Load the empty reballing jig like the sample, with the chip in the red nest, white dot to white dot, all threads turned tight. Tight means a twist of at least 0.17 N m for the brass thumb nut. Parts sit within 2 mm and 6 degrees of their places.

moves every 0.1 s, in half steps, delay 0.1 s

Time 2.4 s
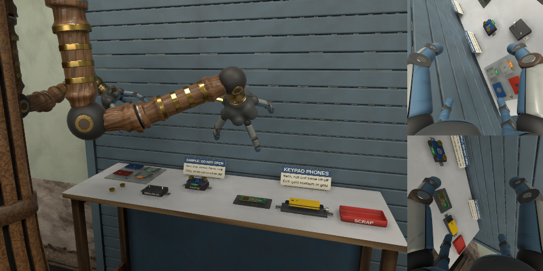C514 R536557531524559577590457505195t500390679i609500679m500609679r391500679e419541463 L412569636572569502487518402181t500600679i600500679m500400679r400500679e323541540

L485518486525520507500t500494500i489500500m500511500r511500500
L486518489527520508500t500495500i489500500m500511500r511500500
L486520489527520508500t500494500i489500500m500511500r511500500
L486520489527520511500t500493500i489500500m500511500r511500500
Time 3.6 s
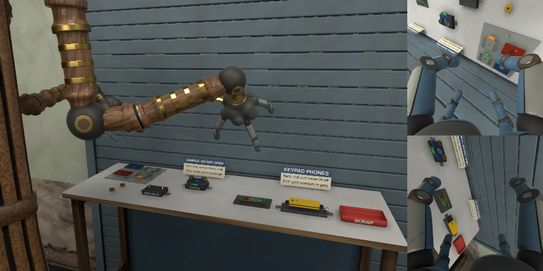C514 R536557531524559577590457505195t500390679i609500679m500609679r391500679e419541463 L405583630557580515438555443114t500572679i561500679m500439679r439500679e317540529

L492522491523522516500t500488500i495500500m500505500r506500500
L493522492523522516500t500488500i494500500m500506500r506500500
L493522492522522517500t500487500
L492522494522522517500t500497499i493500499m500507499r507500499
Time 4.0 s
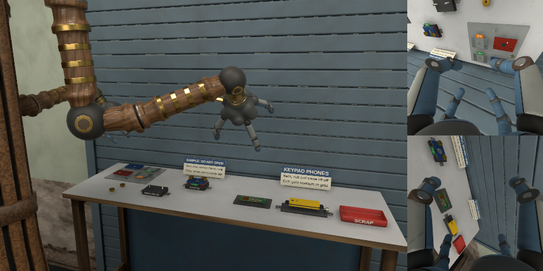C514 R536557531524559577590457505195t500390679i609500679m500609679r391500679e419541463 L403589629549584521422554468087t500556679i551500679m500449679r449500679e313540526

L492524494522522517500t500490497i482500495m500518495r518500495
L492524494520522516500t500499500i499500500m500501500r501500500
L493524492519524518500t500492499i493500498m500507498r507500498
L493524492519524518500t500500501i509500502m500491502r491500502
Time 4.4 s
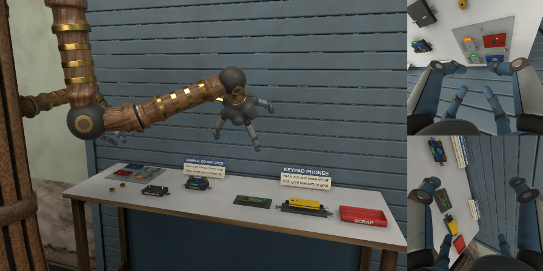C514 R536557531524559577590457505195t500390679i609500679m500609679r391500679e419541463 L402594628543586526413547489073t500550678i542500677m500458677r458500677e311539525

L493524492519524518500
L494524495519524518500t500502501
L494526495518526516500
L492526494516526518500
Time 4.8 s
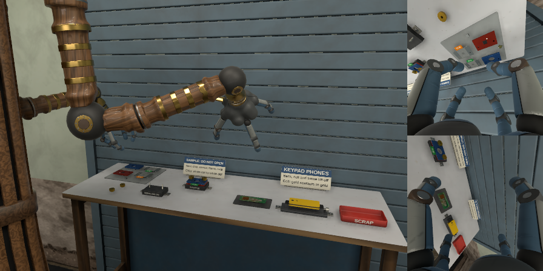C514 R536557531524559577590457505195t500390679i609500679m500609679r391500679e419541463 L401600627536588531407533516079t500550679i549500678m500451678r451500678e309539525

L492524494515524517500
L494524495513522515500
L495520496511520511500
L495514496508516509500
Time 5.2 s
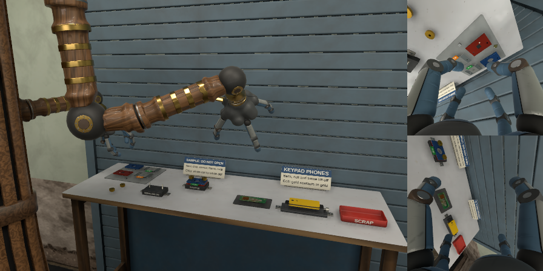C514 R536557531524559577590457505195t500390679i609500679m500609679r391500679e419541463 L400606626532588535408519535079t500550679i549500678m500451678r451500678e307539525

hold
L498500499502502501500
hold
hold
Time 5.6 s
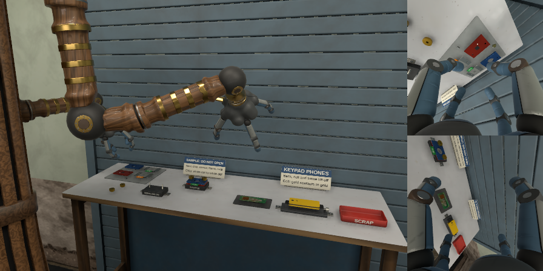C514 R536557531524559577590457505195t500390679i609500679m500609679r391500679e419541463 L400607626531588535409516539079t500550679i549500678m500451678r451500678e307539525

hold
hold
L496498499
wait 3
L495512506496500502500
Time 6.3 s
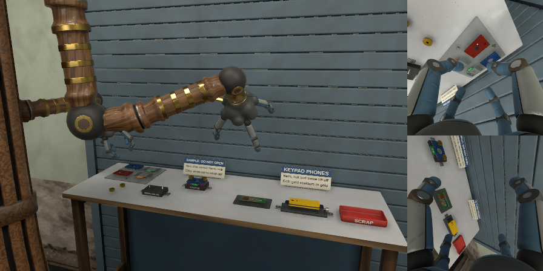C514 R536557531524559577590457505195t500390679i609500679m500609679r391500679e419541463 L399607626531588535409516539079t500550679i549500678m500451678r451500678e306539525

L493524515492500507500
L493534522486500512500
L493542525482500516500
L494546523480500520500
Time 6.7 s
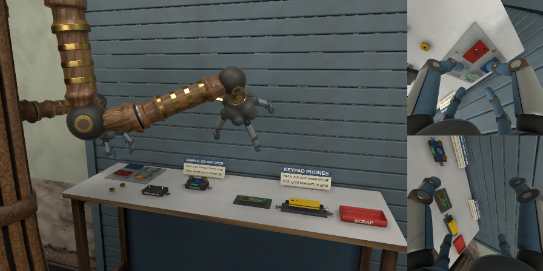C514 R536557531524559577590457505195t500390679i609500679m500609679r391500679e419541463 L398613629525593528408513538079t500550679i549500678m500451678r451500678e311540530

L494548521477500520500
L495548516477500520500
L497546510478500518500
L497544508481498518500
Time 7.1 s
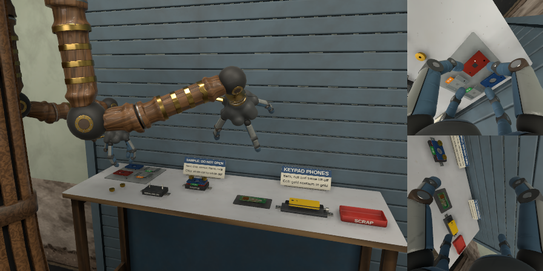C514 R536557531524559577590457505195t500390679i609500679m500609679r391500679e419541463 L397626633509599510407505536079t500550679i549500678m500451678r451500678e326542546

L498542506485498516500
L498540503490500510500
L497536500493500505500
L498526499496500502500
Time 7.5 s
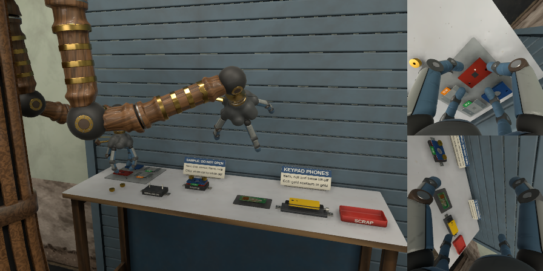C514 R536557531524559577590457505195t500390679i609500679m500609679r391500679e419541463 L396634634501600501406500535079t500550679i549500678m500451678r451500678e332541553

L498516499
L497510498
L498502499
hold
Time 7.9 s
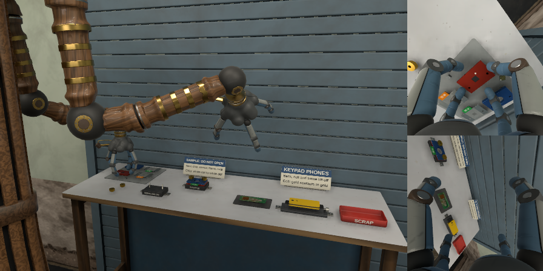C514 R536557531524559577590457505195t500390679i609500679m500609679r391500679e419541463 L397638634500600500406500535080t500550679i549500678m500451678r451500678e334541555

Lm500499500
Lt500497500i498500500m500502500r502500500
Lt500495500i496500500m500504500r504500500
Lt500499500m500499500
Lt500501500i496500500m500499500r504500500
Li496500501r504500501
Li496500500r504500500
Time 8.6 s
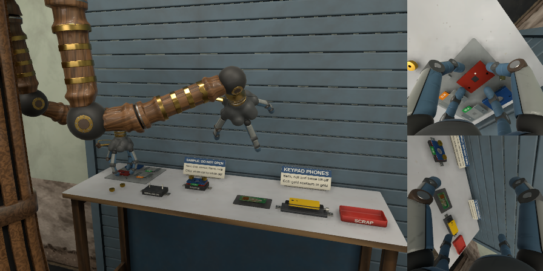C514 R536557531524559577590457505195t500390679i609500679m500609679r391500679e419541463 L397638634500600500406500535079t500549679i545500678m500450679r455500678e334541555

Li495500500r505500500
Li495500500r505500500
Li495500500r505500500
Li495500500r505500500
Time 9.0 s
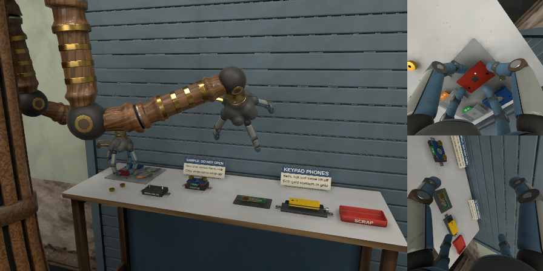C514 R536557531524559577590457505195t500390679i609500679m500609679r391500679e419541463 L397638634500600500406500535080t500549679i539500679m500450679r461500679e334541555

Li495500500r505500500
Li495500500r505500500
Li495500500r505500500
Li495500500r501500500
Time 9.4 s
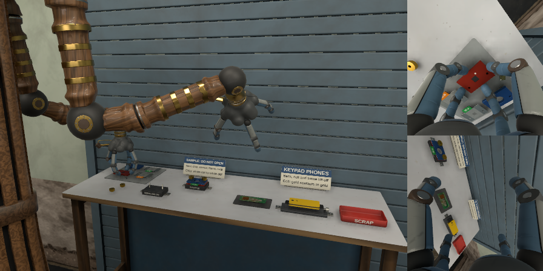C514 R536557531524559577590457505195t500390679i609500679m500609679r391500679e419541463 L397638634500600500406500535080t500549679i534500679m500450679r466500679e334541555

Li495500500
Lt500496499i496500498m500504499r505500498
Lt500494498i493500496m500508498r509500496
hold
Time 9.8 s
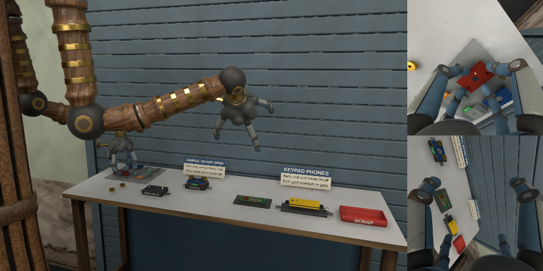C514 R536557531524559577590457505195t500390679i609500679m500609679r391500679e419541463 L397638634500600500406500535075t500547678i530500678m500452678r468500678e334541555

Lt500496499i494500498m500506499r508500498
Lt500497500i494500498m500505499r507500498
L497500500t500497499i493500497m500506498r508500497
L497486498t500497499i491500496m500508498r509500496
L501468496504500498500t500497499r510499496
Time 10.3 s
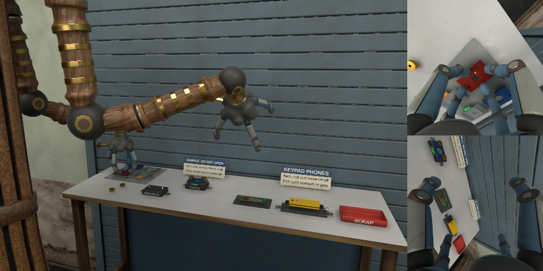C514 R536557531524559577590457505195t500390679i609500679m500609679r391500679e419541463 L397637634500600500406500535067t500542677i529501678m500455677r470501678e333541554

L518450484508500493500
L536442467513500487500
L554450451519498482500
L567464441521498476500
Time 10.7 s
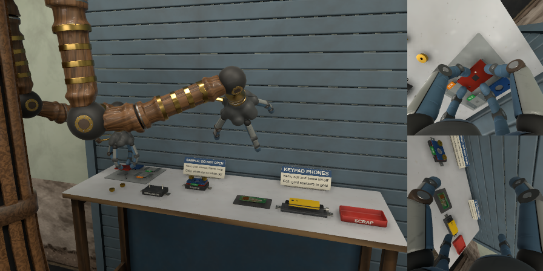C514 R536557531524559577590457505195t500390679i609500679m500609679r391500679e419541463 L403626629507599508406504535067t500542677i529501678m500456678r470500678e326542546

L572476437519500472500
L572484437515500471500
L576490435509500476500
L578494436501500486500
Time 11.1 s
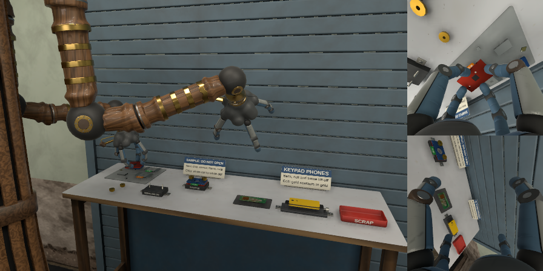C514 R536557530524559577590457505195t500390679i609500679m500609679r391500679e419541463 L419621616526594521408517536067t500542677i529501678m500456678r470500678e319541538

L579496438490500500500
L581498439482502514500
L582500440479500524500
L580502440479500527500
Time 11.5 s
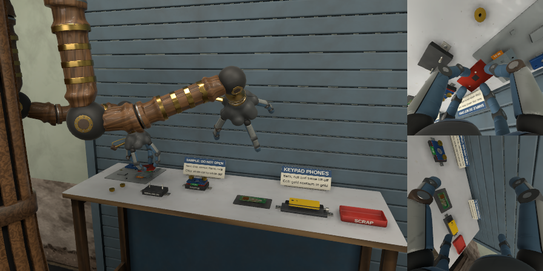C514 R536557531524559577590457505195t500390679i609500679m500609679r391500679e419541463 L435621603524596515408518534067t500542677i529501678m500456678r470500678e327542543

L576504442482500526500
L569504447486500525500
L555502456492500517500
L536502470495500509500
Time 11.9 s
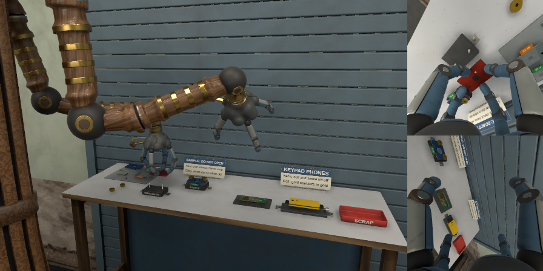C514 R536558531524559577590457505195t500390679i609500679m500609679r391500679e419541463 L454623589503600502405502532067t500542677i529501678m500456678r470500678e354537558

L515502484496500505500
hold
L497498500
hold
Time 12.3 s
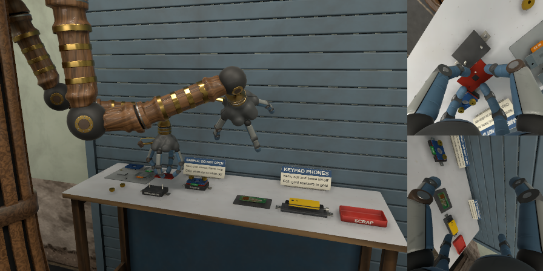C514 R536557531524559577590457505195t500390679i609500679m500609679r391500679e419541463 L457624586499600500405499532067t500542677i529501678m500456678r470500678e358535559

L496498499
L487500490
L476502481
L464506472
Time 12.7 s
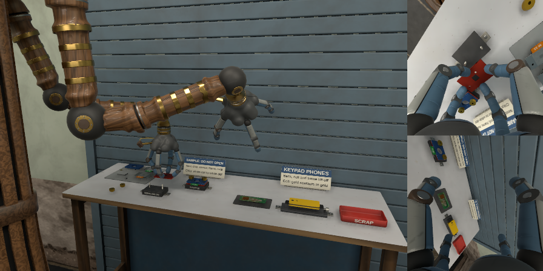C514 R536558531524559577590457505195t500390679i609500679m500609679r391500679e419541463 L456624585500600500405499532067t500542677i529501678m500456678r470500678e355536557

L457508467
L462510470
L470512477498500499500
L483514486
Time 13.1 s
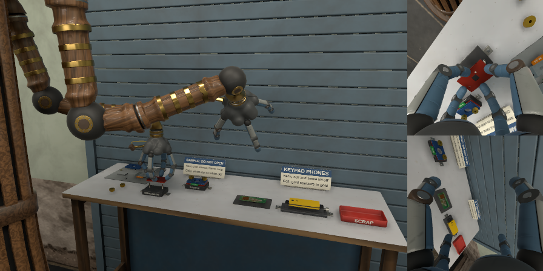C514 R536557530524559577590457505195t500390679i609500679m500609679r391500679e419541463 L448626578500600500405500532067t500542677i529501678m500456678r470500678e347539553

L491514495
L496508499
L497504500
L497504500
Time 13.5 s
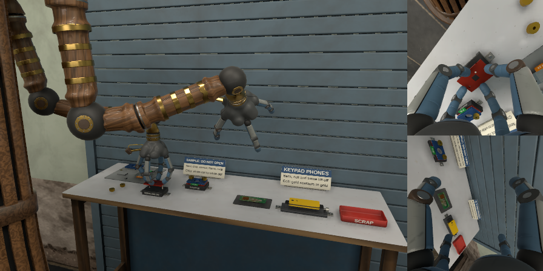C514 R536558531524559577590457505195t500390679i609500679m500609679r391500679e419541463 L446629577500600500405500532067t500542677i529501678m500456678r470500678e347539552

L498506499
L498506499
L497506500
hold
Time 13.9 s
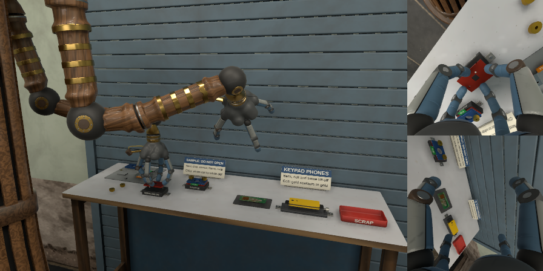C514 R536557531524559577590457505195t500390679i609500679m500609679r391500679e419541463 L446630577500600500405500532067t500542677i529501678m500456678r470500678e347539553

hold
hold
L497506500
L497516500
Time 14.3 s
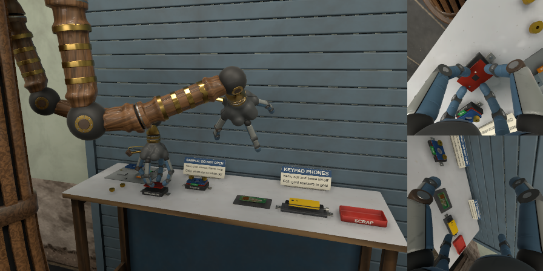C514 R536557531524559577590457505195t500390679i609500679m500609679r391500679e419541463 L446631577500600500405500532067t500542677i529501678m500456678r470500678e347539553

L497520500
L498516499
L497508500
hold
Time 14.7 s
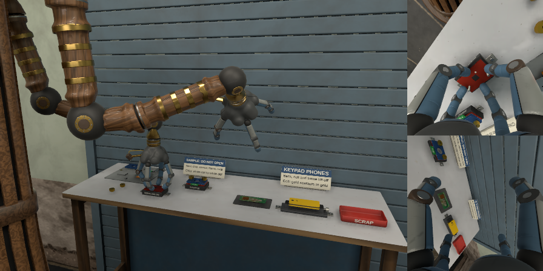C514 R536557531524559577590457505195t500390679i609500679m500609679r391500679e419541463 L446635577500600500405500532067t500542677i529501678m501456678r471500678e348539553

hold
Lt500500501i496499499m499503499r504500499
Lt500518506i522499507m499487504r475500507
Lt500536508i569499505m499469506r428500504
L496502499t500553504i596499492m500447504r400500489
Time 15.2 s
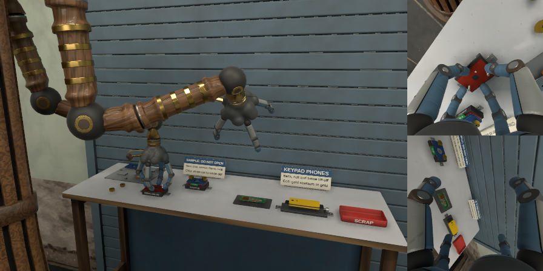C514 R536557531524559577590457505195t500390679i609500679m500609679r391500679e419541463 L446635577500600500405500532094t500558683i551500685m500445682r446500686e348539553

Lt500546497i587500479m500448498r410500474
Lt500530495i556500474m500463495
Lt500516496i527500482m500481495
Li511500491r491500492
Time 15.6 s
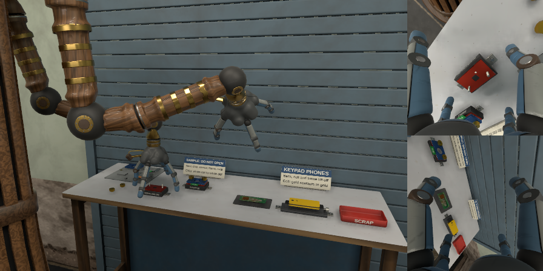C514 R536557531524559577590457505195t500390679i609500679m500609679r391500679e419541463 L446635577500600500405500532194t500606680i638500664m500393680r358500661e348539553

Lt500505498i509500492r496500496
Lt500504499i505500496
Lt500501499i504500496
L498490499t500490500i502500498m500506500
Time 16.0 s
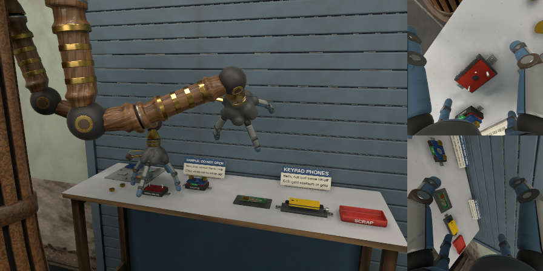C514 R536557531524559577590457505195t500390679i609500679m500609679r391500679e419541463 L446635577500600500405500532196t500611679i644500659m500390679r355500657e348539553

L498472499t500486500m500511500
L496452502501504498500t500488500m500512500
L491434505502508494500t500492500m500511500
L481426518504512488500t500495500m500511500
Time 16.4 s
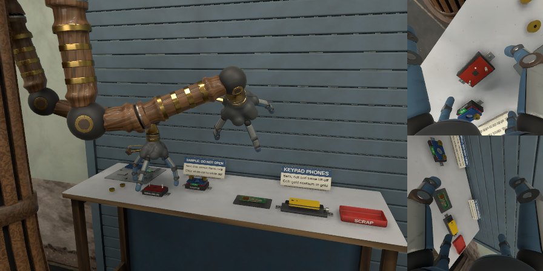C514 R536557531524559577590457505195t500390679i609500679m500609679r391500679e419541463 L446625577502600500406502535173t500596679i646500658m500404679r354500657e344540551

L465430538509516482500t500496500m500511500
L452444554513518477500t500495500m500511500
L448460561514518475500t500493500m500512500
L446474562519518476500t500492500m500512500
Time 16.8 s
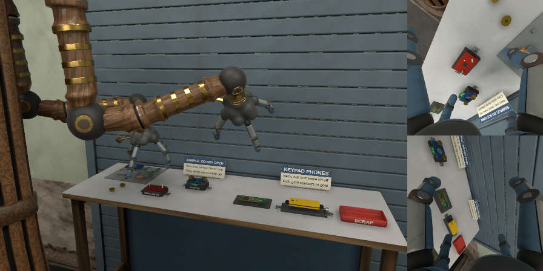C514 R536557531524559577590457505195t500390679i609500679m500609679r391500679e419541463 L438612588519598507413513548153t500589679i646500658m500417679r354500657e328542543

L446484562523518477500t500492500m500512500
L442490564525516481500t500492500m500512500
L440494567528514484500t500492500m500512500
L439498572529514492500t500492500m500512500
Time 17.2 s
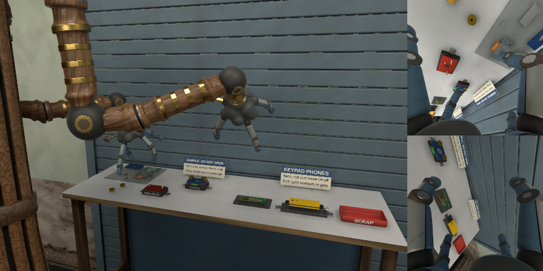C514 R536557531524559577590457505195t500390679i609500679m500609679r391500679e419541463 L428610601533593518422516560131t500580679i646500658m500430679r354500657e317541536

L436502575529514502500t500492500m500512500
L437506577528514509500t500492500m500512500
L438512579523516516500t500489500m500512500
L438516579519516518500t500488500m500512500
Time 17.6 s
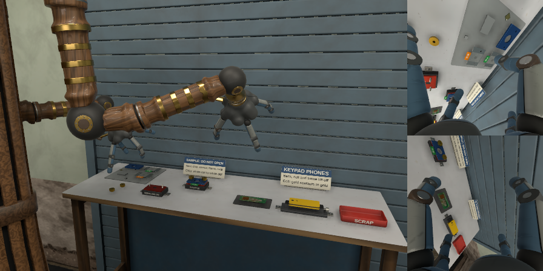C514 R536557531524559577590457505195t500390679i609500679m500609679r391500679e419541463 L413611620533588534431498572103t500568679i646500658m500446679r354500657e309540532

L438518579516514515500t500488500m500512495
L439522574515514514500t500488500m500513490
L444524568511516511500t500487500m500511488
L452524554507514511500t500487497m500512489
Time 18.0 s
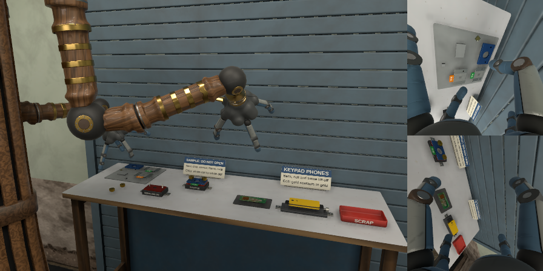C514 R536557531524559577590457505195t500390679i609500679m500609679r391500679e419541463 L400616638528588539442483580071t500552679i646500658m500462670r354500657e310540534

L464520540505510507500t500487491m500511493
L477514526t500488488m500510496
L490506510502502501500t500488487m500507498
Lt500488492m500506499
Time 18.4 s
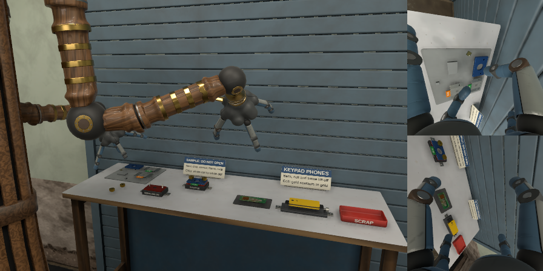C514 R536557531524559577590457505195t500390679i609500679m500609679r391500679e419541463 L395620644528588539447480582046t500537669i646500658m500473663r354500657e311540536

Lm500504500
L498498499500498500500t500494499
Lt500496499
Lt500496500
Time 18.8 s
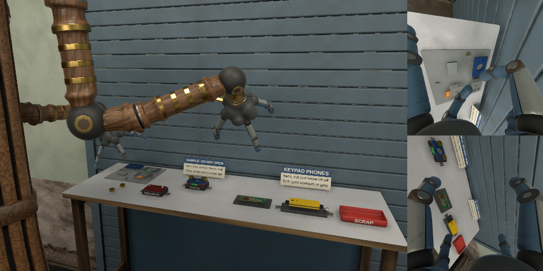C514 R536557531524559577590457505195t500390679i609500679m500609679r391500679e419541463 L395619644527588540446480582030t500527663i646500658m500477663r354500657e311540536

Lt500496500
L496504502499500502500t500498499i499500501m500503498r501500501
L494512511493500505500t500499499i500501500m500502499r500500501
L491522518487500507500t500499500i500500499m501500500
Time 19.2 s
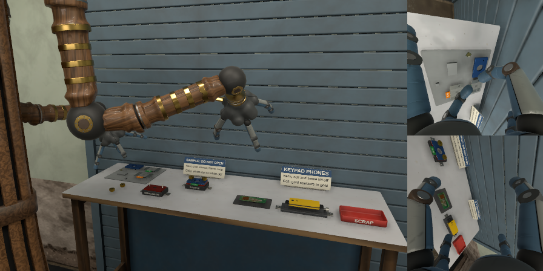C514 R536557531524559577590457505195t500390679i609500679m500609679r391500679e419541463 L395621645526589538447480582024t500523662i646500658m500479662r354500658e313541538

L490528523481500511500i500500499m500499501
L490532523478500516500t500500501
L490536523475500519500
L492536517474500517500i500500501
